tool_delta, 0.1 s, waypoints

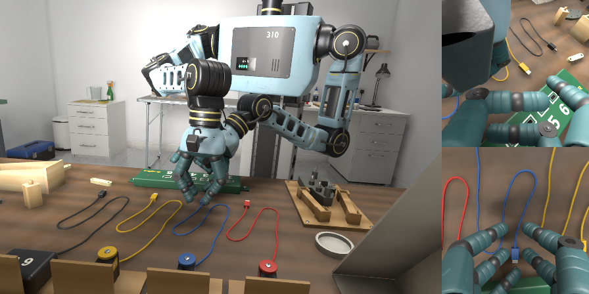R -27 234 478, -2 99 -10, -99 0 16, 16, tips 19 -16 131, 19 16 131, -19 16 131, -19 -16 131. L -52 218 552, -63 63 -45, -70 -22 68, 8, tips 19 45 131, 19 20 93, -19 -44 131, -19 -20 93. Base. Camera 1002, 2 27 96, 100 -6 0

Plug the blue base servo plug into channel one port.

R499500506501500499500t500500500i500500500m500500500r500500500 L497498503499500501501i500500500m500500500r500500501 B500500500
